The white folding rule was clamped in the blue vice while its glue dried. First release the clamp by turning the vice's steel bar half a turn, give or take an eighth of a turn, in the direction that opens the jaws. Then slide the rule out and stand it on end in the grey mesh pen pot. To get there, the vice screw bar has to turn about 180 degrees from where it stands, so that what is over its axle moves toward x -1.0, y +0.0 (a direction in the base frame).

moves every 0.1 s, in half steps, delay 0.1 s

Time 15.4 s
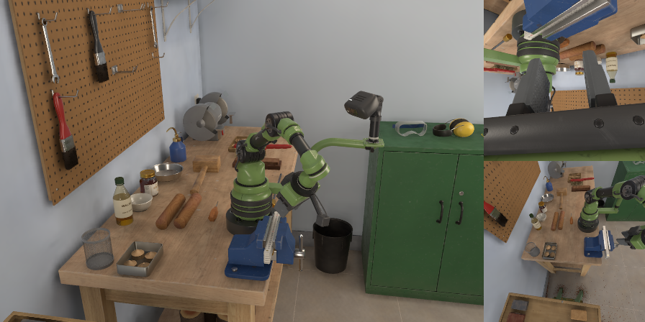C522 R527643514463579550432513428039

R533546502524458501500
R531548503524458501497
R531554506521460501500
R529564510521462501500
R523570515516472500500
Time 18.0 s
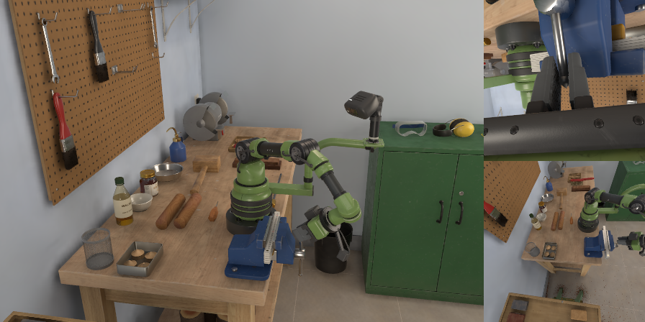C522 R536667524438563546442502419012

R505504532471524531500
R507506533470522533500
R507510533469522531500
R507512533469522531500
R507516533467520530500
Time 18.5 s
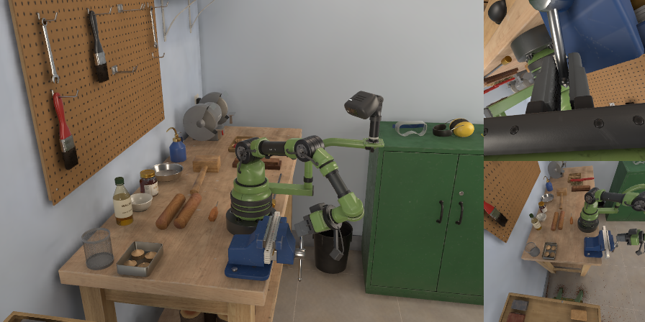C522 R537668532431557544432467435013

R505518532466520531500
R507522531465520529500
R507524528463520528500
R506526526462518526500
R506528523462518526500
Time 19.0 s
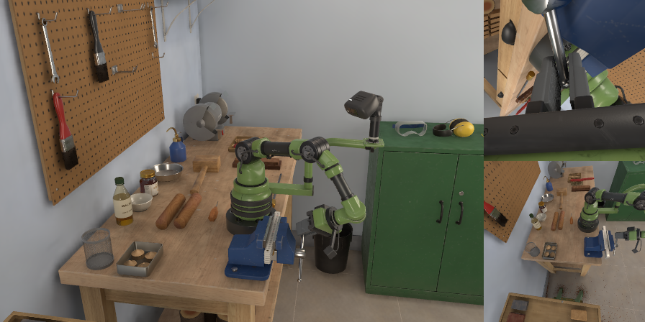C522 R538672537425553540434441454013

R504530520461518525500
R504532517461518525500
R504534515459516523500
R503534510459516523500
R504536507460516520500
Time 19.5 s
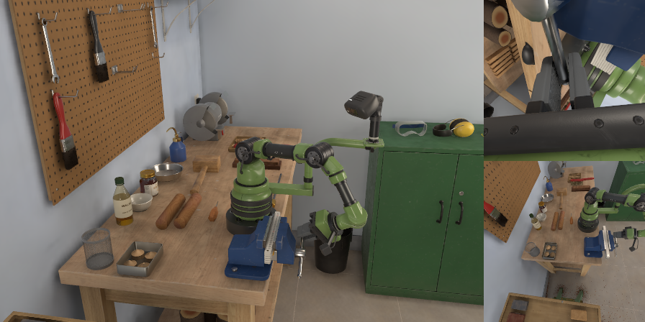C522 R539680542420549535444418485013

R503534503458516519500
R503534500458516519500
R502534499456516518500
R502534496456516518500
R501534494456516516500
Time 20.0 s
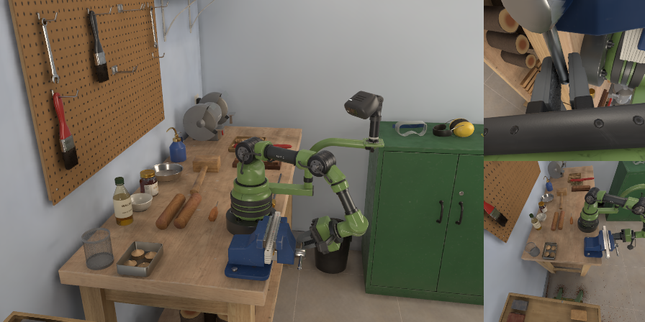C522 R539686542417547530455412515013

R500532490456516516500
R498532488456516516500
R499530486456516516500
R499530483455514514500
R499528483455514514500
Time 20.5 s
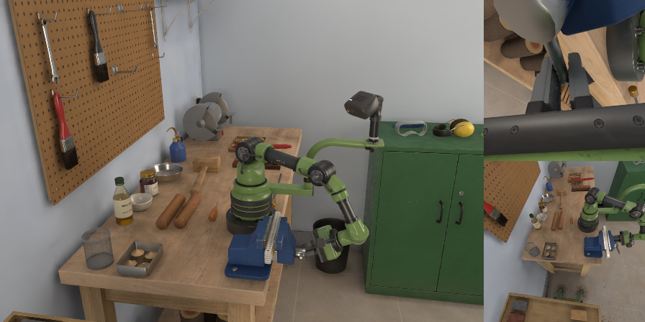C522 R539693540414545525470417547013

R498526481455514511500
R498524478455514511500
R497524477454514510500
R497522474454514510500
R497520474454514510500
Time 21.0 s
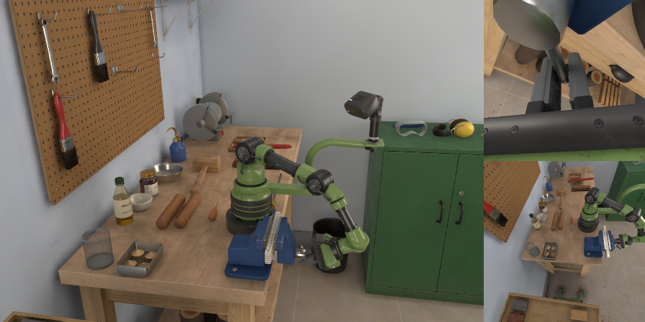C522 R538699535412545518484438577013

R496518473454514510500
R496514473455514508500
R497512474458512506500
R498510478465510505500
R499506486477506503500
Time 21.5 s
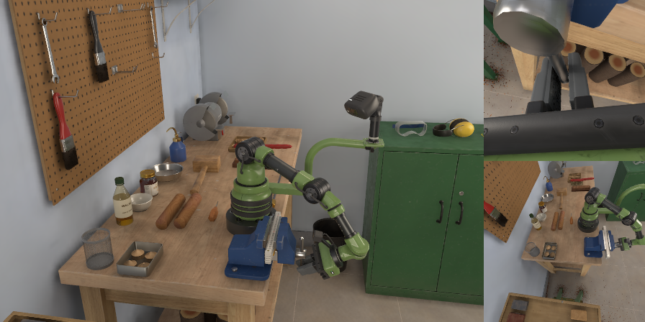C522 R538701530411544513495463593012

hold
hold
hold
R509478492500498500518
R521458488502498499522
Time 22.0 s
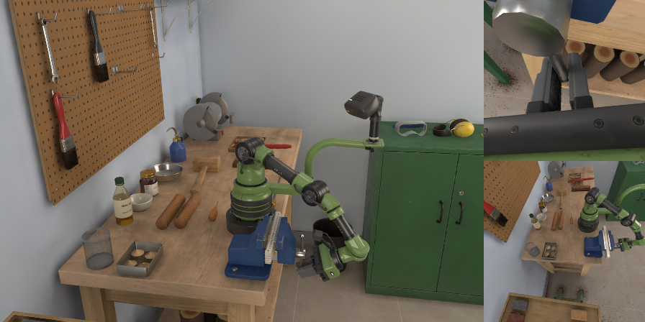C522 R537702529411544511497470595012

R535448486505496493500
R546454490513492487500
R553468495521486478500
R557478497527482473504
R556480498530480467500
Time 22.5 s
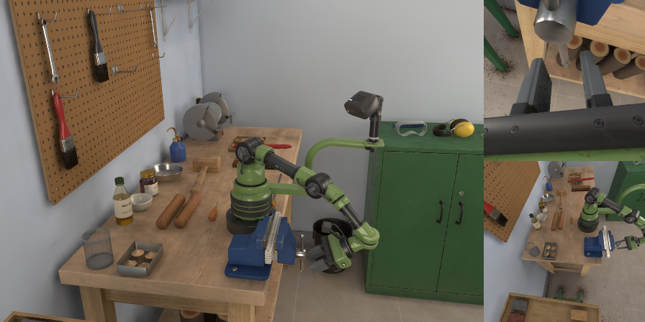C522 R547693527415553510486462591038

R552476494532480466500
R544468487532480466500
R536460481532482466503
R525448471530482465500
R513438463530484465500
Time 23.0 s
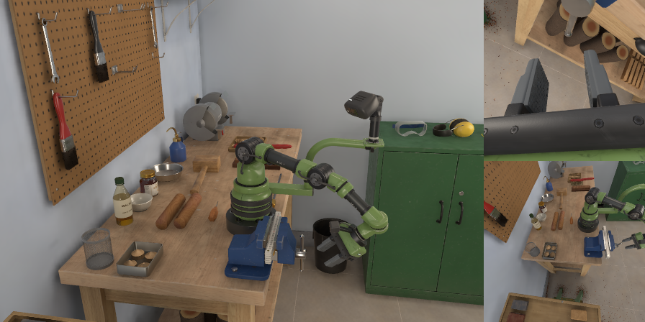C522 R556686524429570513463448577041

R494428455530484465500
R476420449530484465505
R455418446530484465500
R439420444529484463500
R424428449529484463500
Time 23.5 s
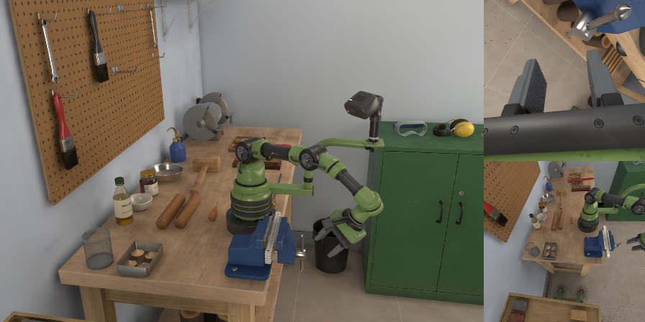C522 R551669514448582523440446559046

R416438455526482463500
R414454465525478464500
R416468471522478464500
R421480477518476462500
R428490479515476459500
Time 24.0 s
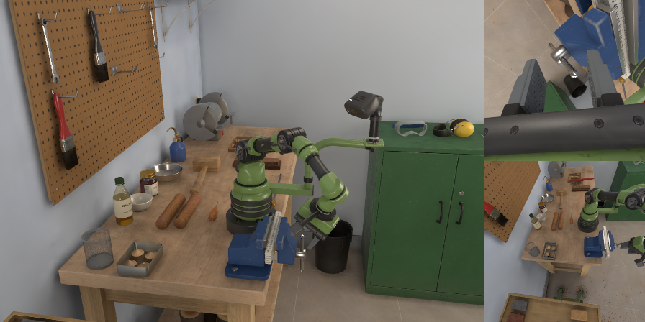C522 R534660506468589532419457540046

R434496482512476459500
R438502484510476458500
R440506484504478458500
R443512487500480456500
R446524491498484460500
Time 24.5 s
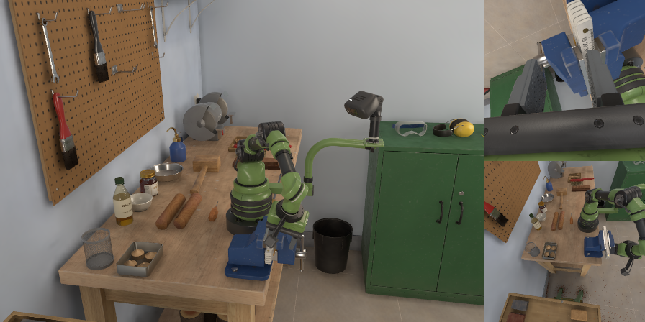C522 R520660502492594534404484523046

R452538495498488466500
R468554503497492477500
R485564507
R498562510
R502552509
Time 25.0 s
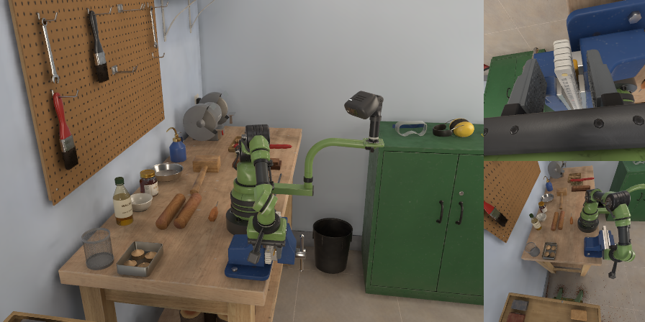C522 R514669502506594533402500517046

R502534506
hold
hold
hold
hold
R498498501500500500460
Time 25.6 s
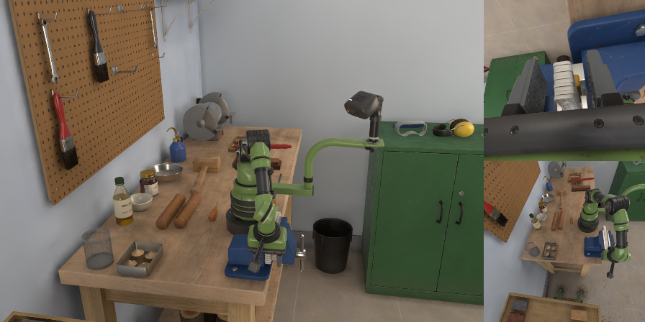C522 R514675503506594532402500517046

R498498501500500500460
R500500500500500500462
hold
hold
hold
R500488500
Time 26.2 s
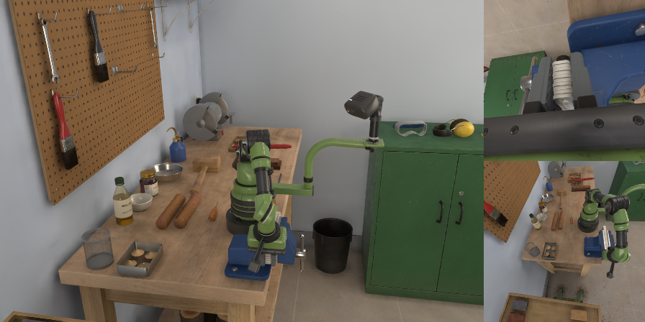C522 R514675503506594533402500517017

R500466500
R500440500
R497422500
R479414497498504507500
R444414495490510516500
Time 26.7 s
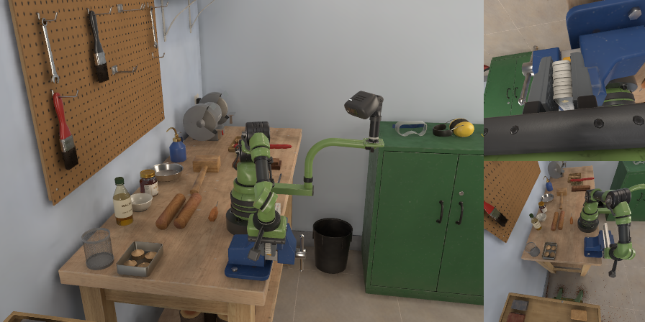C522 R513663503505595532402500518017

R412420494485516526500
R389428498480518532500
R382434501478520536500
R380436506477522538500
R382438511475522536500
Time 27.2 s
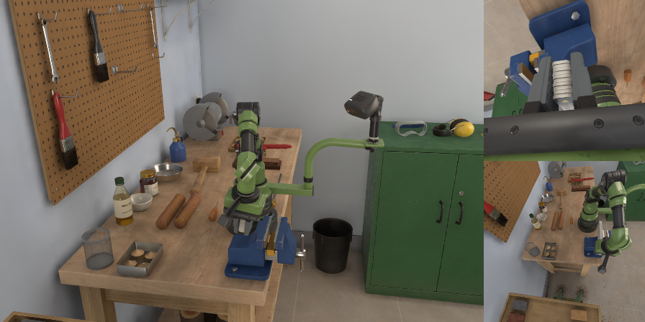C522 R495649502490598519406484530017

R385442517475522536500
R386444522475522536500
R385446525475522536500
R387448526475522536500
R388450528474520537500
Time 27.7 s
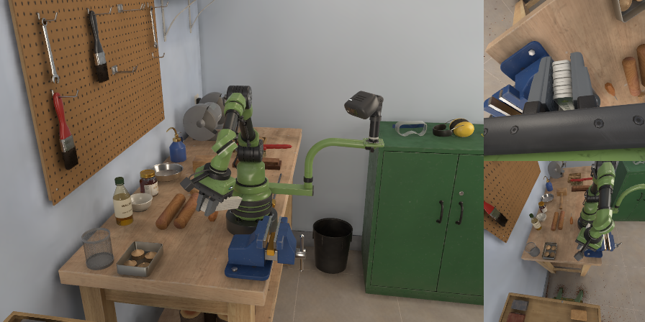C522 R470637506467594505418469549017

R389454529472520536500
R389454532472520536500
R388456530472518536500
R386456529471518537500
R387458526470518535500
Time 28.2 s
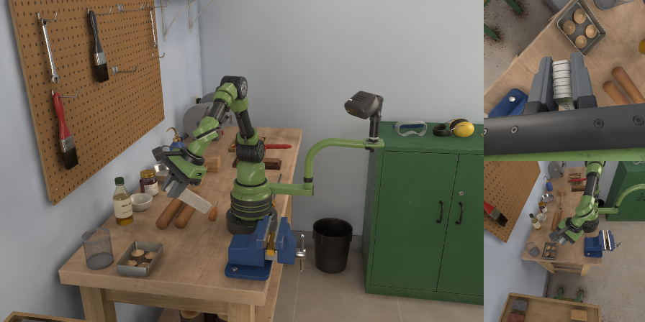C522 R447627512444582493436462566017

R385456527468518534500
R384456526467516532500
R382456527466516531500
R381458528465516529500
R378460531463518528500
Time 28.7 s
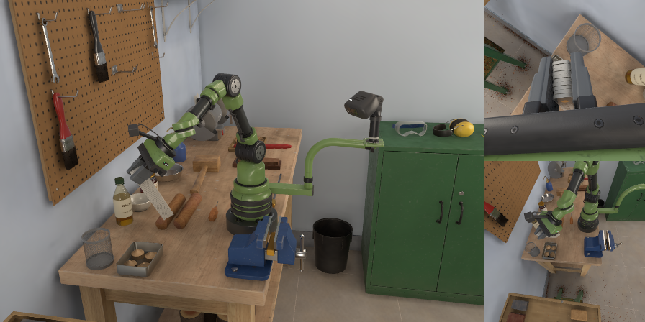C522 R422618518425564484454466582017

R376462532464518525500
R377466537462520523500
R381470538461520522500
R385476540461520519500
R398484537464518516500
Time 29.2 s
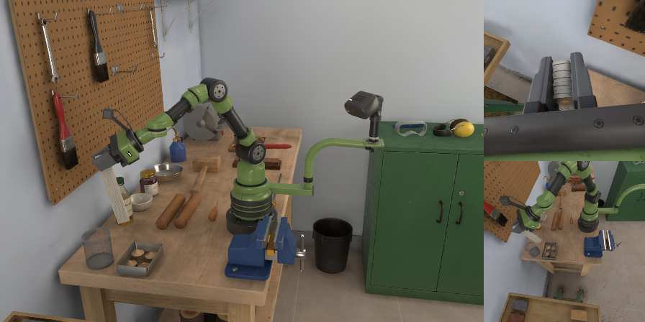C522 R396610526412544480471484594017

R417496532469514513500
R444504523476510509500
R469506513
hold
hold
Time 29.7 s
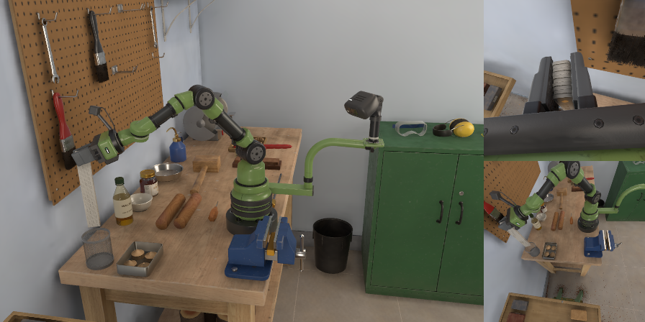C522 R382609531408533481480500598017

hold
R499522498
R499546498
R499572498
R500584500
R502594499
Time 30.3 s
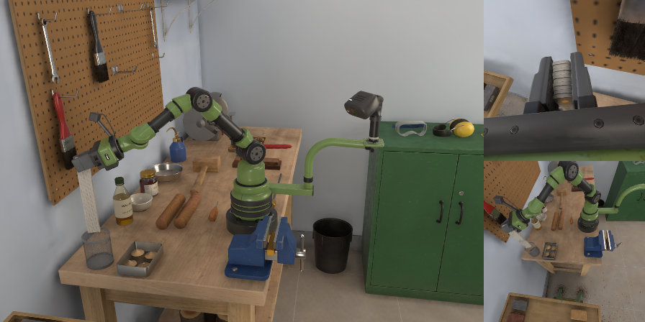C522 R382615531408533481480500598017

R503596500
R502590499
R500578500
R500562500
R501546502
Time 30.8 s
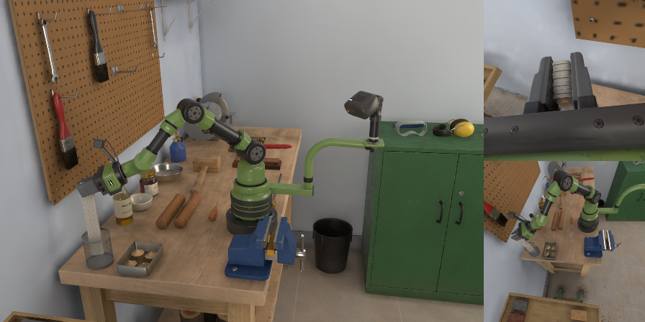C522 R382634531408533481480500598017

R501528502
hold
hold
hold
R500502500500500500525
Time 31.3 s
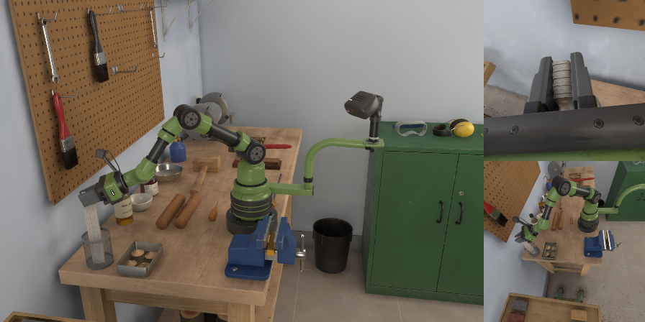C522 R382640531408533481480500598017

hold
hold
hold
R508492501500500500526
R525480505
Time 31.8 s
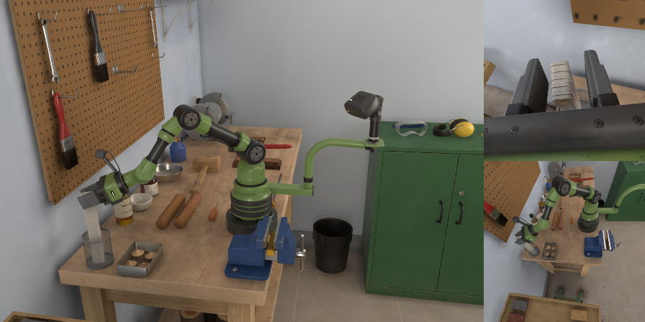C522 R382641531408533481480500598052

R546466509500500500522
R563456513
R571448514500500500506
R575446516
R572448515500500500503
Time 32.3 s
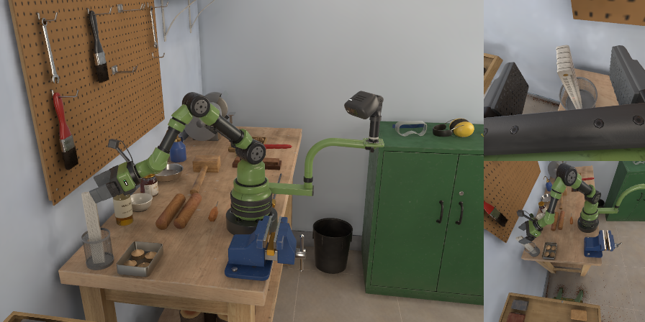C522 R393633533408533481480500598091

R565454513
R549466509
R528480506
hold
hold
